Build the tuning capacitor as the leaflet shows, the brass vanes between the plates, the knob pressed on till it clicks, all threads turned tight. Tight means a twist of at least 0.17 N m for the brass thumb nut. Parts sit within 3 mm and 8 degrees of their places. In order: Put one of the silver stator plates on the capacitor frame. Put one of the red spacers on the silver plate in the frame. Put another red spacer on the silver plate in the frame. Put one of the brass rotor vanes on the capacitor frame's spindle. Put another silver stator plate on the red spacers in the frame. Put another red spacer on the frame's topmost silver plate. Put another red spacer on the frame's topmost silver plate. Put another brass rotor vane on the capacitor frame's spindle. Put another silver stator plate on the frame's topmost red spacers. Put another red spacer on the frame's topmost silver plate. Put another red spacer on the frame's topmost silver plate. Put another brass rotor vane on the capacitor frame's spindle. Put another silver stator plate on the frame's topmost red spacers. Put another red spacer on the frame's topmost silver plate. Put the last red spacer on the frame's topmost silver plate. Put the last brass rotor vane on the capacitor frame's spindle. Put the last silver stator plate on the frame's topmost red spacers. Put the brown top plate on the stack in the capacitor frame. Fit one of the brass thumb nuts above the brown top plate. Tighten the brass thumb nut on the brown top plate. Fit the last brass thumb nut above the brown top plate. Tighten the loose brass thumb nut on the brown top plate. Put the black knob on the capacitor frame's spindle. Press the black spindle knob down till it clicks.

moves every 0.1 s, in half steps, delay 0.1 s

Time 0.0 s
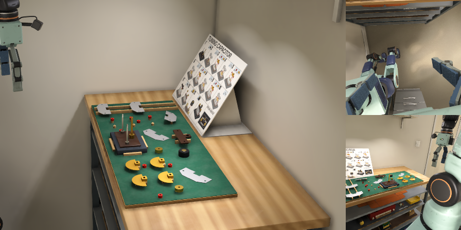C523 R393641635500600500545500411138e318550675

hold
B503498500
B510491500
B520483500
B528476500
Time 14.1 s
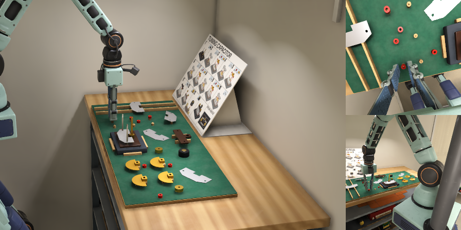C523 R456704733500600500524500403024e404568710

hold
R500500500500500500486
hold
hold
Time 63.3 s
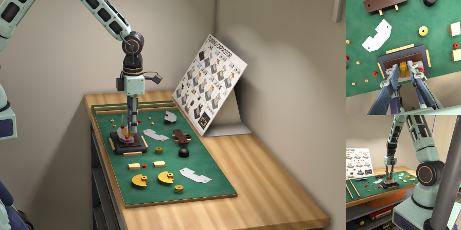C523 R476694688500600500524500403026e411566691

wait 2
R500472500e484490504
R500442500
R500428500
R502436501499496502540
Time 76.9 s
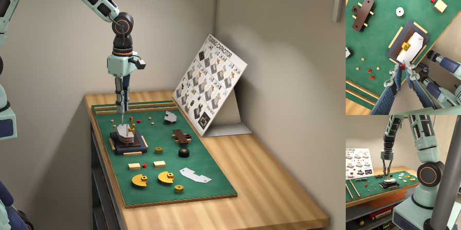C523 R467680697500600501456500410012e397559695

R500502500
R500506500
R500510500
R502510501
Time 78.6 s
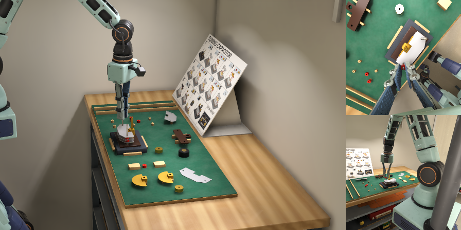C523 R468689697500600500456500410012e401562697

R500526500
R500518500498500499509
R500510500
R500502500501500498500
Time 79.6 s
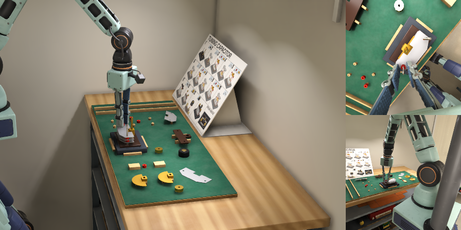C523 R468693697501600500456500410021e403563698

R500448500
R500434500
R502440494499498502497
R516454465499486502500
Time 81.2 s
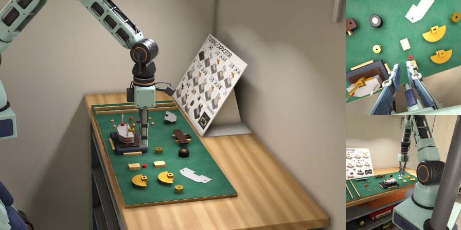C523 R488694650500600500519500402018e423574675

R506514487499494498500
hold
hold
R500520500
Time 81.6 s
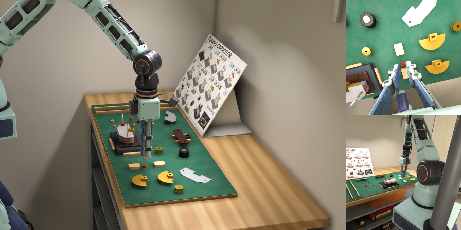C523 R489697647501600500524500403019e424575674

R499540502
R499544502
R500534500
R500518500
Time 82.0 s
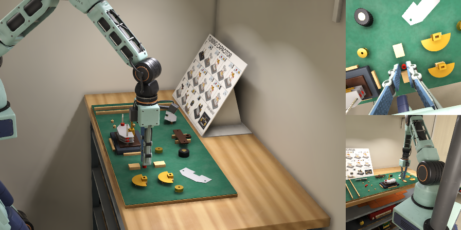C523 R489704647500600500524500403018e427578673

hold
hold
R500500500500500500491
hold
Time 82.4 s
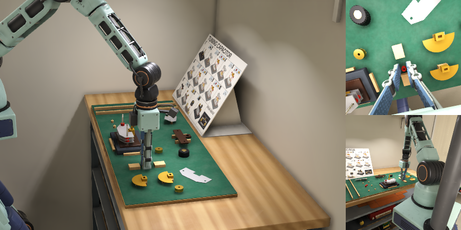C523 R489706647501600500524500403018e427579673

hold
hold
hold
hold
R500472500
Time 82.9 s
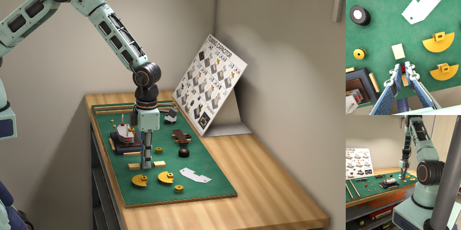C523 R489706647501600500524500403012e427579673

R497444503
R487426525
R475422547
R470422558
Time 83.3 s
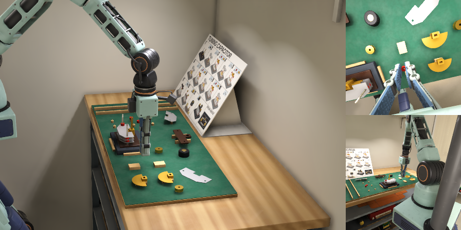C523 R487692652501600500524500403012e419570677

R468422562
R465432565
R461446572
R461486574
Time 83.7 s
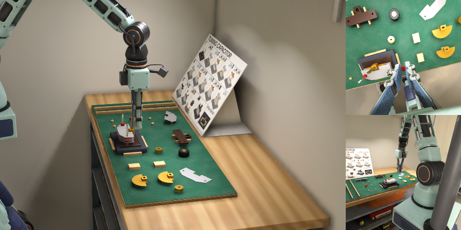C523 R479677667501600500524499403012e405561682

R464524569
R480528542
R494510515
hold
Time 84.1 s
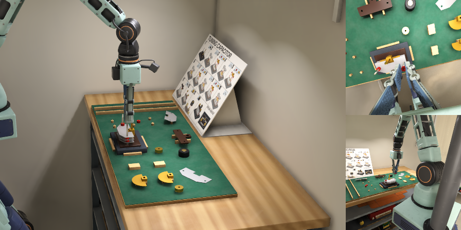C523 R474681676501600499524499403012e402560685

hold
R500502500
R500506500
R501510498
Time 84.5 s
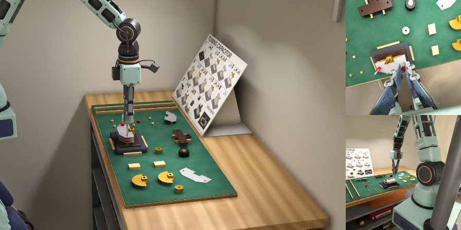C523 R474681676501600500524500403012e403560685

R501510498
R500508500
R500508500
R500508500
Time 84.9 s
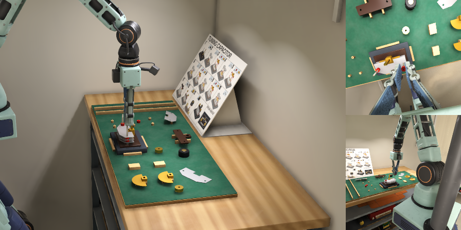C523 R474683676501600500524500403012e404561685

hold
hold
hold
R500516500
R500530500
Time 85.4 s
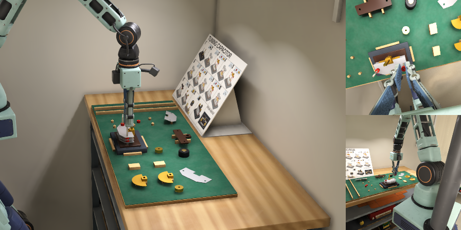C523 R474684676501600500524500403012e405561685

R500536500
R500532500
R500526500
R500518500500500500509
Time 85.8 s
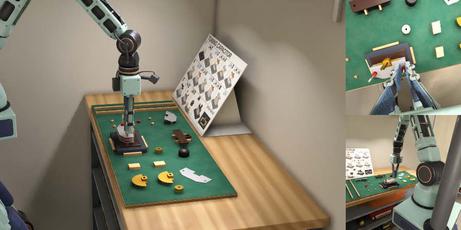C523 R474691676500600500524500403012e409564686

hold
R500502500
hold
hold
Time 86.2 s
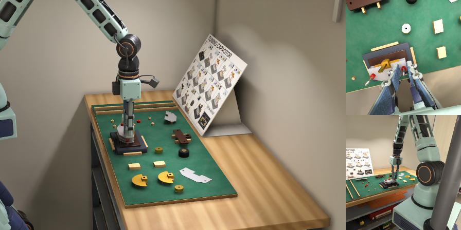C523 R474693676500600500524500403021e409564686

hold
R500474500
R500446500
R500436500
R502440494500500500507
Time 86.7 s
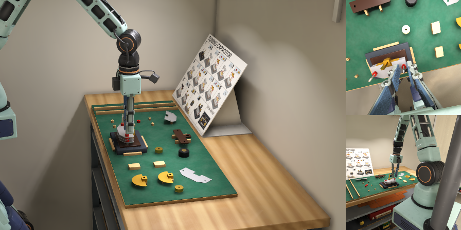C523 R474685676501600500524500403021e404561685

R512456458
R520474418
R526502397
R529522396
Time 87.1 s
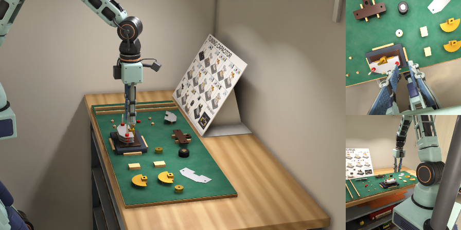C523 R477677665501600500524500403028e405561680

R528536398
R528542400e555536465
R527542402e552540462
R527542402e548542455
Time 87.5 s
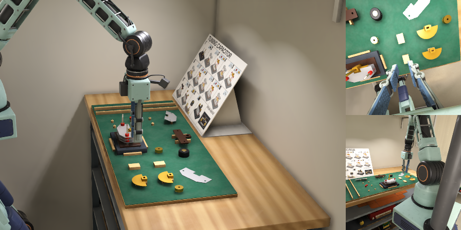C523 R483685643500600500524500403028e417569672

R526542399e545546450
R525538407
R516524442
R505508483
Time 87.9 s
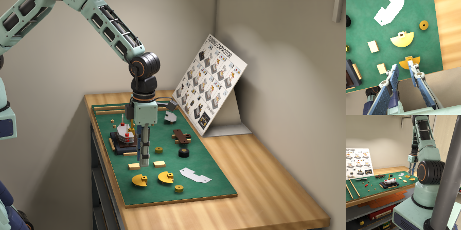C523 R489694622500600500524500403028e426578662

hold
hold
R502520501
R502540501
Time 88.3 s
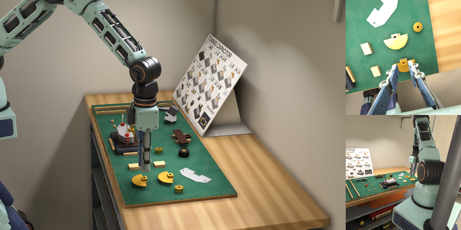C523 R489694622501600500524499403028e426579662

R500544500
R500534500
R498520499
hold
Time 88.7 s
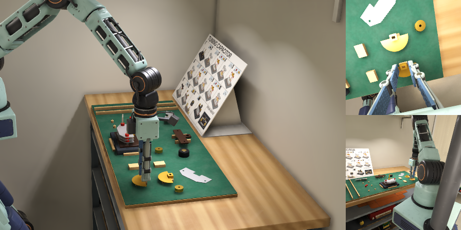C523 R489703622500600500524500403028e429582661

hold
R500498500500500500486
hold
R500500500
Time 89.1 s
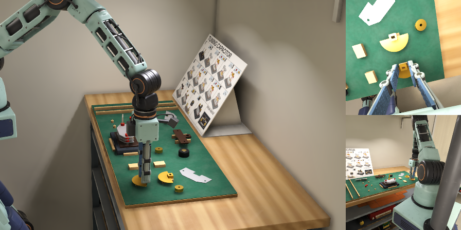C523 R489703622500600500524500403021e429582661

hold
hold
hold
R500480500500500500496
R498458506
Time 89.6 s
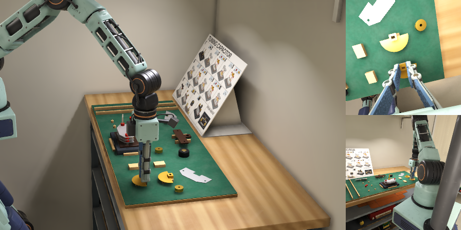C523 R489701622500600500524500403018e428581661

R492446535
R488448567
R485448583
R484450583
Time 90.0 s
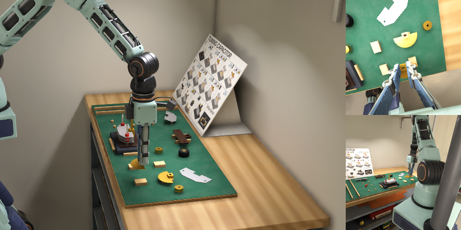C523 R487690633501600499524499403017e421573669

R484450583
R485450583
R485454585
R484460587
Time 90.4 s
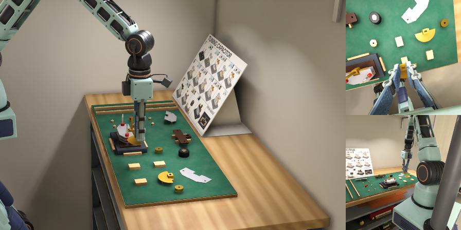C523 R483680652501600499524499403017e411565677

R483470591
R483482591
R482492595
R482500597
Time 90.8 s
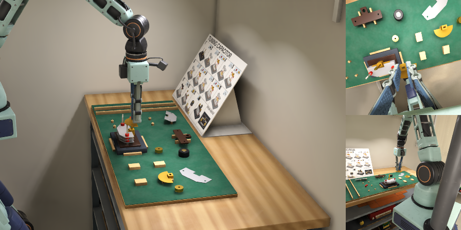C523 R479675672501600499524499403017e404561684

R481514592
R484524583
R491520549
R497508518
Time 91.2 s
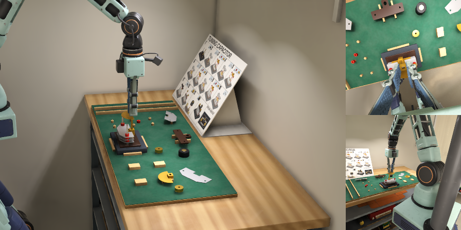C523 R476679688501600499524499403017e402560689

hold
hold
hold
R500504500
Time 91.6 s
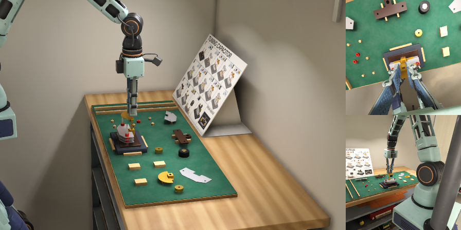C523 R476679688501600500524500403017e402560689

R500508500
R500508500499500502500
R500508500
R500508500
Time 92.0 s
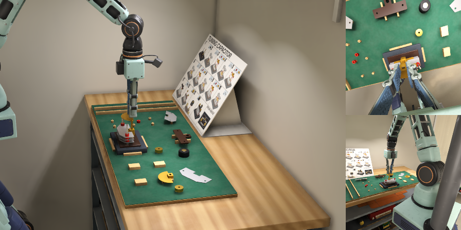C523 R476681688500600500524500403017e404561690

R500508500
R500504500
hold
hold
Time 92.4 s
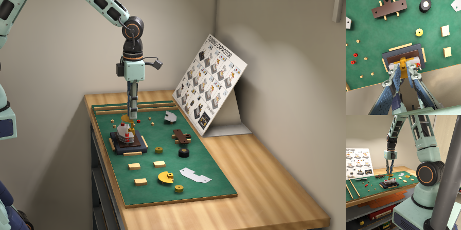C523 R476682688500600500524500403017e404562690

R500514500
R500530500
R500538500
R500536500
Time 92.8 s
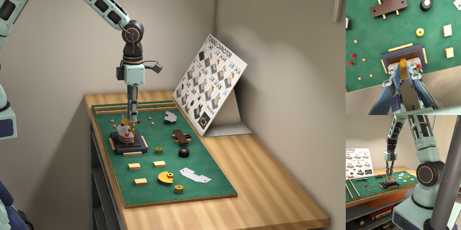C523 R476687688500600499524500403017e407563690

R500528500
R500518500500500500510
R500508500500500500508
hold
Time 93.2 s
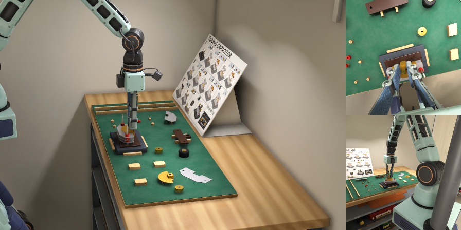C523 R476691688500600499524500403026e409565691

hold
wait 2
R500476500
R500452500
R500440500
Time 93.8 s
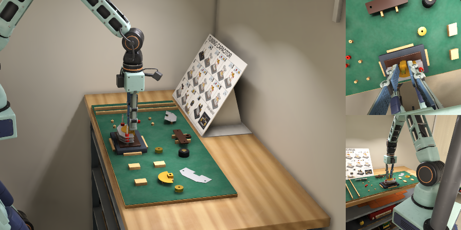C523 R476688688500600500524500403026e407563690

R505446495501498498540
R531460471502490494540
R557474443503482490540e516506480
R572488426505480489540e532514474
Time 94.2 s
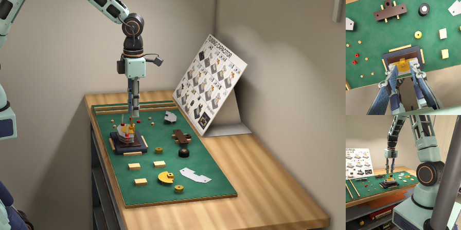C523 R480677684503600500529499404044e405561687

R574498427506480487540
R574504427506478487540
R574510427506478487537
R572522428506480487500
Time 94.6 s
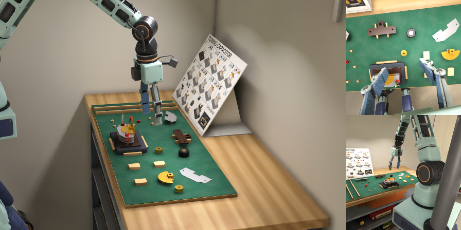C523 R497677668511599506544500410101e415567678

R569534432506480485500
R567546436506478485500
R566552435508478488500
R565554439508480488500
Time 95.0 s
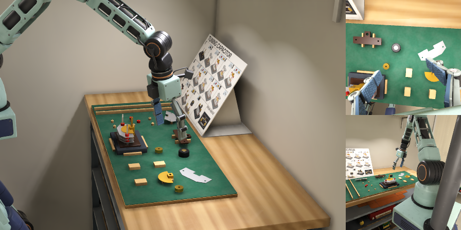C523 R511685653518597513558500419116e426578665

R565554439508480488500
R565554439509480488500
R560550440509480488500
R537532463
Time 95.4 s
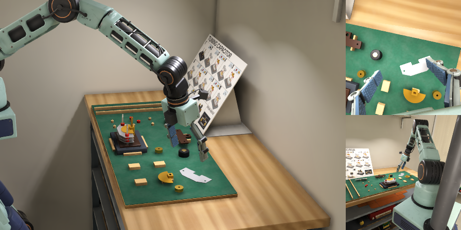C523 R525696640522595522570500429116e436596650

R513512489501496496500
hold
hold
hold
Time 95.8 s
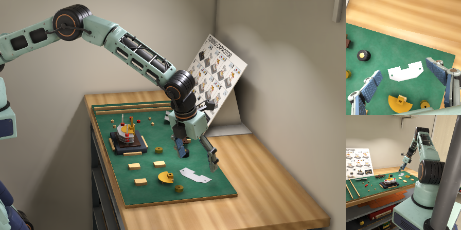C523 R528699637524594525573500432116e436599649

hold
hold
R499500502
hold
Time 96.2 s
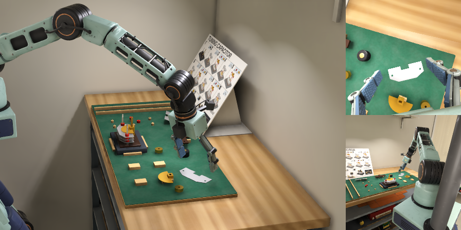C523 R528699637524594525573500431116e436598649

hold
hold
R501520498
R501540498
R501546498
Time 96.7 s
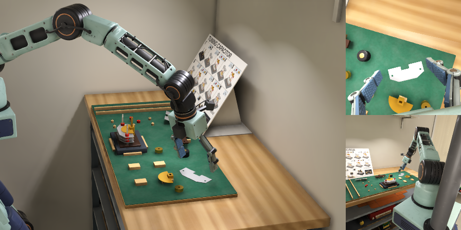C523 R528702637524594525573500431116e437601648

R501536498
R500520500
hold
hold
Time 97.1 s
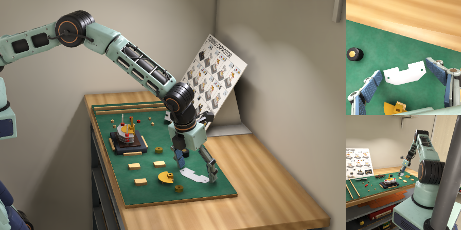C523 R528708637524594525573500431116e438603647

R500500500500500500487
hold
hold
hold
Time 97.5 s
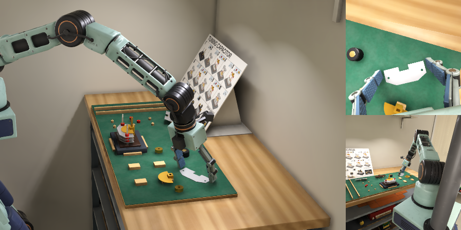C523 R528707637524594525573500431107e438603648

hold
hold
R500478500
R496448505500502500500
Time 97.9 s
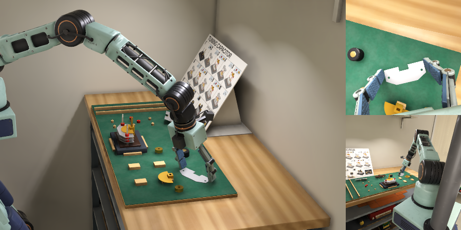C523 R528706637524594525573500431105e438602648

R474432526500508500500
R447436550500516500500
R433440562500520500500
R431442562500522500500e437404557
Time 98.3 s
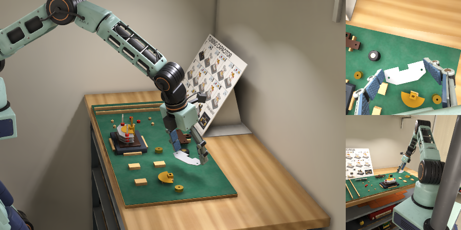C523 R519692646527594522565499424105e428583655

R431442562499522502500
R431444564501520502500
R428448565501520502500
R426460565499520502500
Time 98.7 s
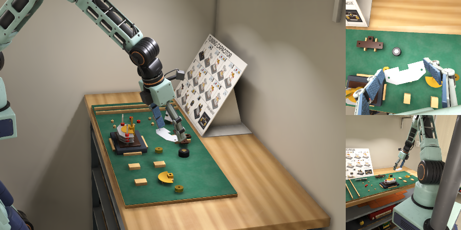C523 R504680659531594518552499415105e412566667

R424476572499522502500
R422490574501522502500
R422498574501520502500
R420502573501520502500
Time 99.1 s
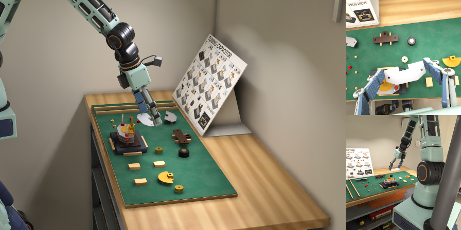C523 R487677675533594513537499407105e396556676

R425518571499520502500
R434534561499520502500
R461526537501512502500
R486510513501504502500
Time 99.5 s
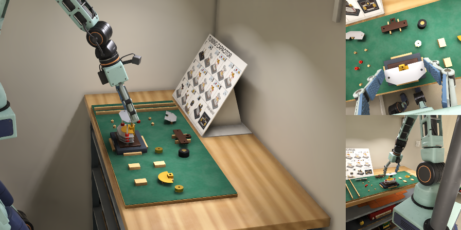C523 R473682687534594508525499403105e388553681

hold
hold
hold
hold
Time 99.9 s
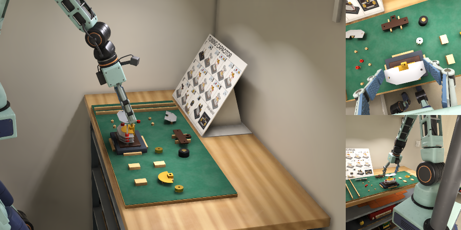C523 R473682687533594508524500403105e388553681

R501500498
hold
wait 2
R500502500
R500508500
